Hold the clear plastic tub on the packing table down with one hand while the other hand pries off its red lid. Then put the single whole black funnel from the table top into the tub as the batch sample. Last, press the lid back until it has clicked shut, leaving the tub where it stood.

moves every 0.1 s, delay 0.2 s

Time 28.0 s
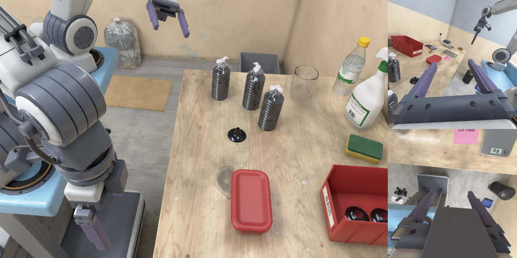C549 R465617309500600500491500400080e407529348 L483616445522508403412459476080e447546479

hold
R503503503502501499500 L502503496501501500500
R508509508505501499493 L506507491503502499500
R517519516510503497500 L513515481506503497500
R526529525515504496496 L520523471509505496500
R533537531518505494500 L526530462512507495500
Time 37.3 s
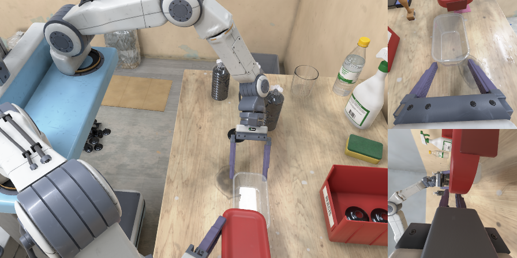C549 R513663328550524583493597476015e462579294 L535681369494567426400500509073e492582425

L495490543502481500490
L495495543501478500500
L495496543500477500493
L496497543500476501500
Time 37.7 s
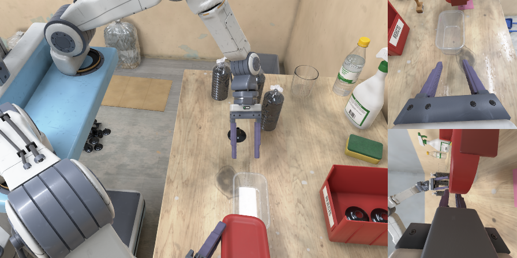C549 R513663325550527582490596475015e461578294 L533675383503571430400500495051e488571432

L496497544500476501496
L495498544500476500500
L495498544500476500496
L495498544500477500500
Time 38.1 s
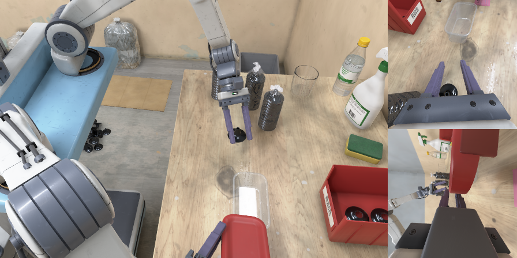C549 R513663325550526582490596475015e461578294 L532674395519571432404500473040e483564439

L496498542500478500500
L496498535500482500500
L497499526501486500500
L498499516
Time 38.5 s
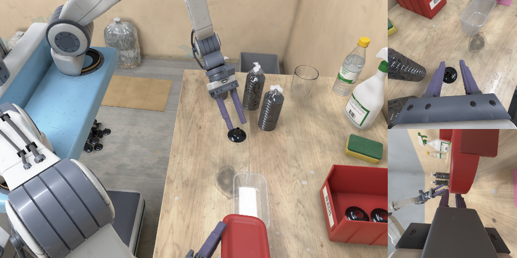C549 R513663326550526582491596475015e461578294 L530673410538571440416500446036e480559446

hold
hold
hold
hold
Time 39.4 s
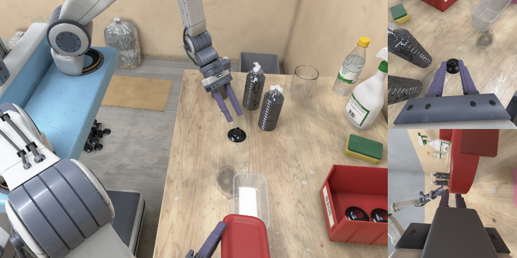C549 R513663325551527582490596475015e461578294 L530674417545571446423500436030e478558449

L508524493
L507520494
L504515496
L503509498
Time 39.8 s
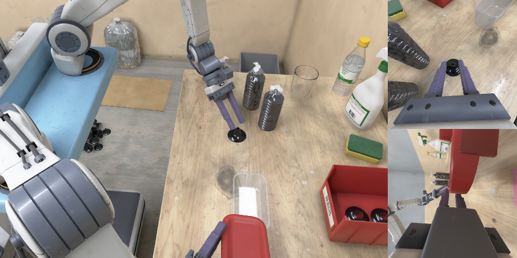C549 R513663325551527582490596475015e461578294 L532681415545571446423499436030e483564447

L501504499
hold
hold
L500500500500500500470
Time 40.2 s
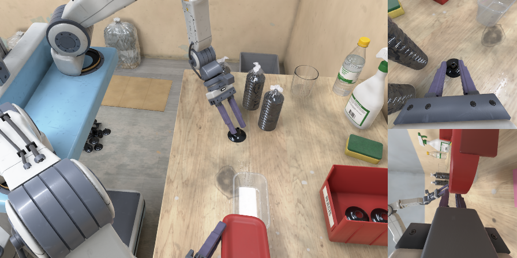C549 R513663325551526582491596475015e461578294 L533684414545571446424500436030e486567447

hold
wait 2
L500499500
L500493500
L500485499
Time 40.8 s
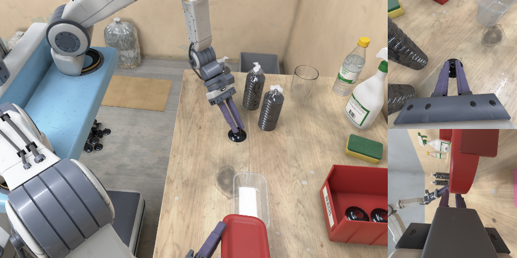C549 R513663325551526582490596475015e461578294 L533684414545571446424500436015e486567447

L499475493500502499500
L499468484500505499500
L499466467500509499500
L499468452500513500500
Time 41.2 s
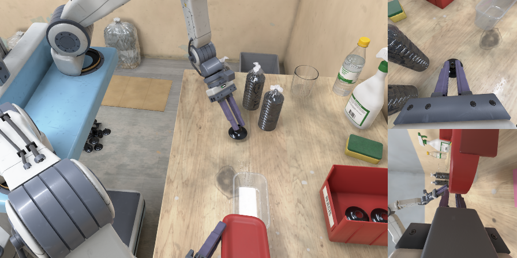C549 R513663326550526582491596475015e461578294 L533679413545571445423500436014e484564446

L499471441500515500500
L499473437500516500500
L498474435500517500500
L498476434500517500500
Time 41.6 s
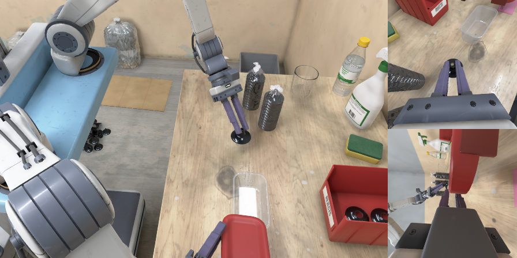C549 R513663325551526582490596475015e461578294 L533669398538571440415500447014e479558439

L499481433500517500500
L500487432500517500500
L501493431500517500500
L501498432499517500500
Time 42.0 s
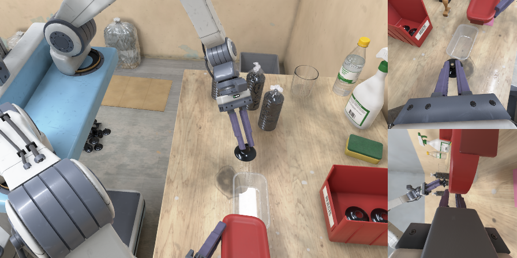C549 R513663326551527582490596475015e461578294 L533661377526571434407501464014e476555429

L501505439499516500500
L501511449500514500500
L500511466500509500500
L500507482500505500500
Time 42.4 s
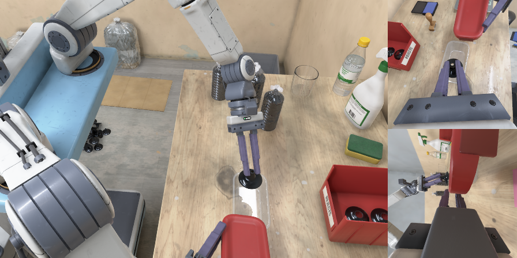C549 R513663325551527582490596475015e461578294 L533661356513571431402500482015e478561419

hold
hold
hold
hold
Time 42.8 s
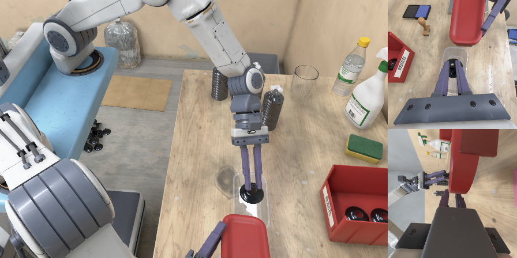C549 R513663325551527582491596475015e461578294 L533664350509571430401500488015e480566414

L501507500
L501516500
L501530500
L500539500
L500541501
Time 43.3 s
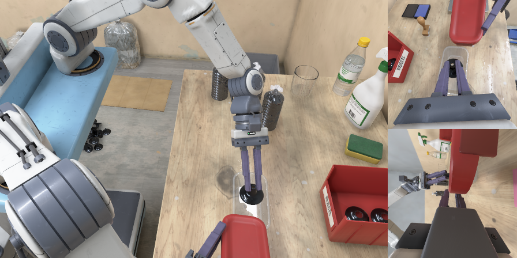C549 R513663325551526582491596475015e461578294 L534665350509571430401500488015e481567414

L500538501
L500528501
L500519500
L500510500
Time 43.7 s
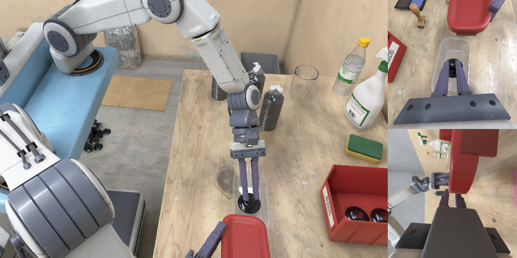C549 R513663325551527582490596475015e461578294 L534678350508571430401500488015e485576412

hold
hold
hold
hold
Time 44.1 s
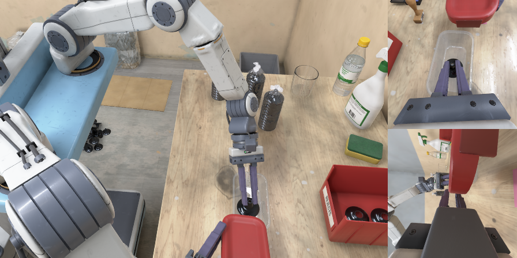C549 R513663326550527582490596475015e461578294 L534682350509571430401500488015e487579411

L500500500500500500510
hold
hold
hold
L500497501
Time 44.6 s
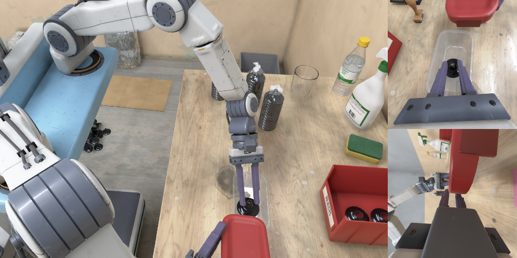C549 R513663325550526582491596475015e461578294 L534683350509571430401500488025e487579411

L500493502
R500500502500500499500 L500483504
R500500505501500499500 L500472507
R501502515502500496500 L501462511500500500493
R502505529504499493500 L502457517501500500500
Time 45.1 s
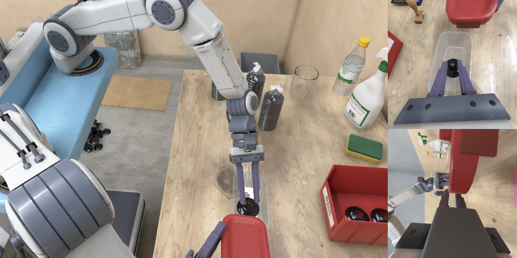C549 R513663326551526582491596475015e461578294 L534681350509571430401500488025e486578412

R503508543506499489500 L503456523502500500485
R505510553508498487500 L505456528
R505510558509498486500 L505462528503500500495
R505510560509498485500 L504471524
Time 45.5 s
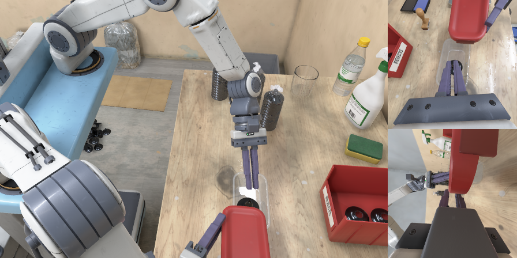C549 R514664333551520583497598478015e464582295 L534668355509571430401501488005e482568416

R504509554508499487500 L502482516502500501500
R503508543506499489500 L501490509
R502505528504500493500
R501503515
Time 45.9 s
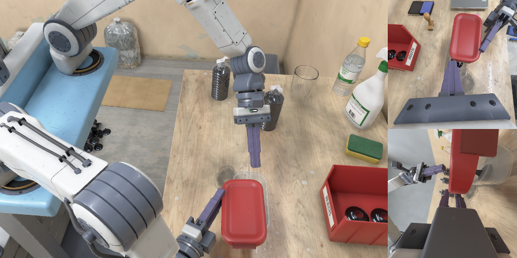C549 R515667351551504586513598488015e474592302 L536658363509573432401501488000e479561421

hold
hold
hold
hold
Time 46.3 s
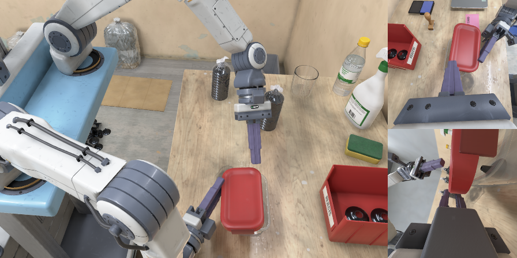C549 R516669358551498586519598491015e478597307 L536657364509573432401500488000e478560422

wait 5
R502501503 L500501498
R504504507 L500502497
R507508512500499499500 L499503494
R509511515 L499504492
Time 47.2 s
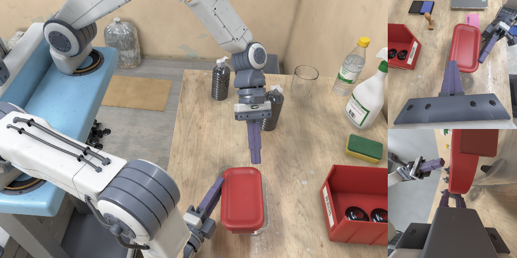C549 R516669359551498586519598491015e478597307 L536657363509573432401500488000e478560422

R509513513 L499505489
R507514508 L499506488
R507512502 L499506488
R508508497 L500506488
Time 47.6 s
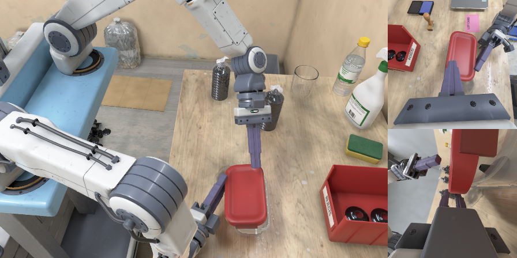C549 R519672363550497586520598492015e481600310 L536658361509573432401500488000e479561420

R509504495 L500505489
R508501495501500501500 L500505488
R506500496503500502500 L499506488
R505500498504500503500 L499506488
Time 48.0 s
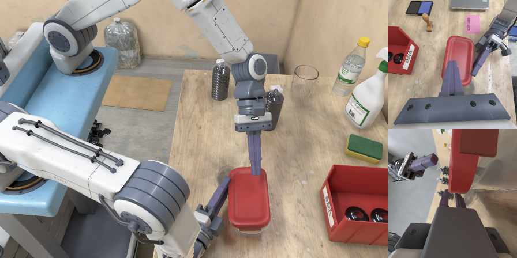C549 R521675363550497586520598492015e482604311 L536660357509573432401500488000e479563418

R504500499505500505500 L499506489
R503500500504500507500 L500506490
R503499500504500509500 L499507491
R503499500503500509500 L499508492
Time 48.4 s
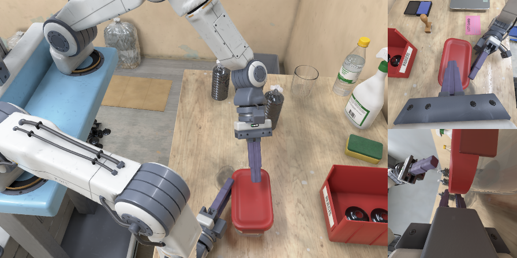C549 R523675362551495586516599496015e482605311 L535662353509573432401500487000e480565416

R502500500502500508500 L499509493
R501501500501500507500 L500509493
L500509493
R501502499499501504519 L500510493
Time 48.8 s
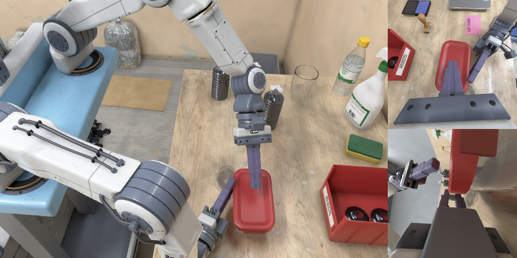C549 R523674362551496586508600500015e482604311 L535665351509573432401500488000e480567414

L499510494
L499509495
L499507496
L500506497
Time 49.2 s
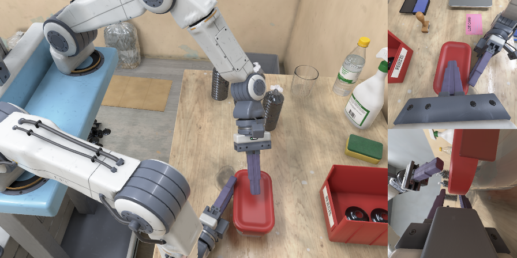C549 R524675362551498586504600500034e482604311 L535668349509573433401500488000e481569412

hold
L500501499
hold
hold
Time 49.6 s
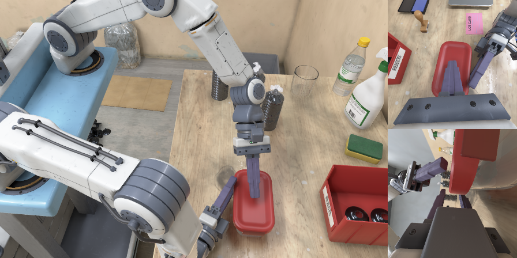C549 R524675362551499586504600499034e482603311 L535670348509573432401500488000e482571411

L500502500
L500504500
L500509500
L500512500
L500514500
L500515500
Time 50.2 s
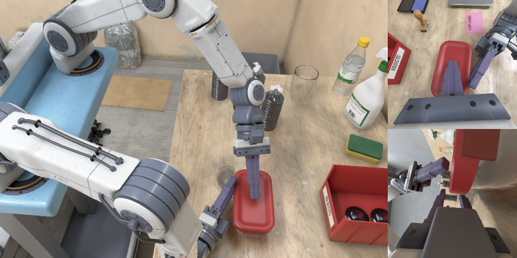C549 R524675362551499586504600499034e482603311 L535671348509573432401500488000e482571411

L500513500
L500513501
L500513501
hold
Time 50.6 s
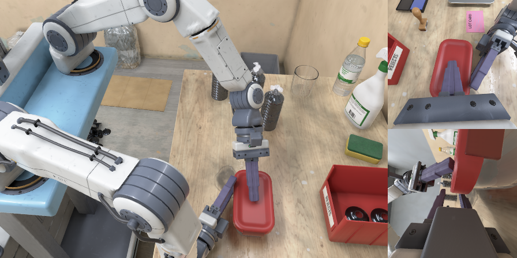C549 R524675362551499586504600499034e482603311 L535673347509572432401500488000e483573411

hold
hold
R497500499 L500509501
R493500497 L500505501
R487500493 L500497501
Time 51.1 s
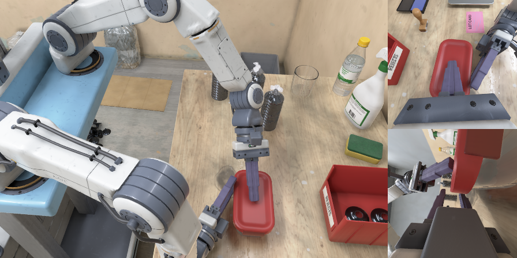C549 R523675362551499586504600499034e482603311 L535673347509572431401500488000e484574411

R482497489499500501508 L499487502502500500513
R480490485495500503500 L498475507
R479480482491500506511 L496465513500500500522
R482472479486500509500 L494461521500500500500
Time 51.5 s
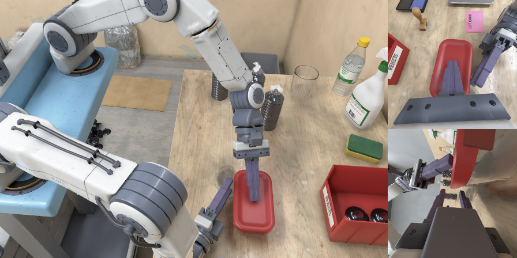C549 R520675360551499586503600499043e480603309 L535672348508573432401500488012e483573411

R483466478483500512512 L492460527500500500522
R484462476481500513500 L490459531
R483461476481500513510 L490458532500500500518
R484461475481500513500 L490460531
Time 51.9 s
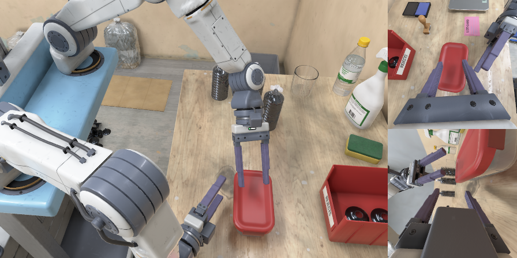C549 R515669355551511585497599489065e474586305 L534663352509573432401500488049e479563416

R484463476482500513504 L491463529501500501506
R488469480485500511500 L492471523
R491477485488500508500 L494480517
R495487491 L497489509500501500500
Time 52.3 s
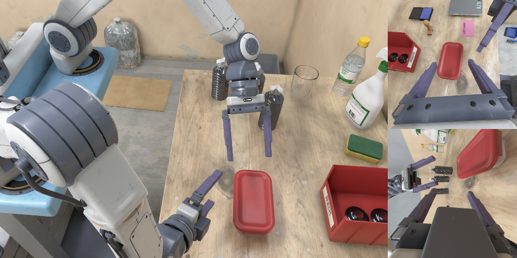C549 R510656347548536580483593469080e460561309 L531649362509573432401500487080e472553423

hold
hold
hold
hold
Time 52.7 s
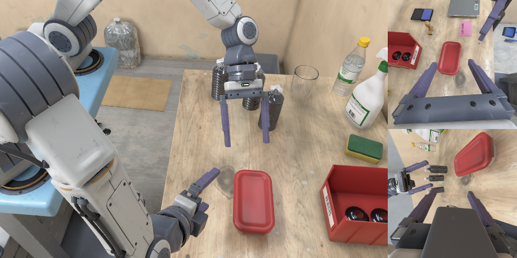C549 R507649342545550574475587457080e453551314 L529643367508573432401500488080e469550425

R500500500
hold
hold
hold
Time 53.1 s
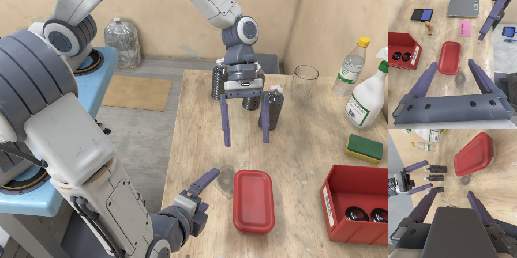C549 R507649342544550574475587457080e453551314 L529643367508573432401500488080e469550426

hold
hold
hold
hold
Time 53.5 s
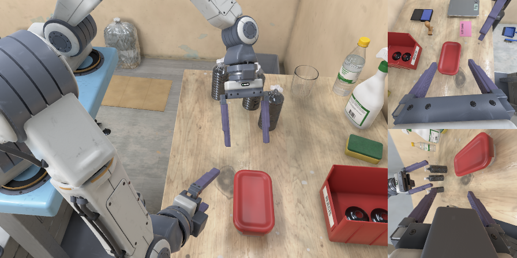C549 R507649342544550574475587457080e453551314 L529643367508573432401500488080e469550425

done
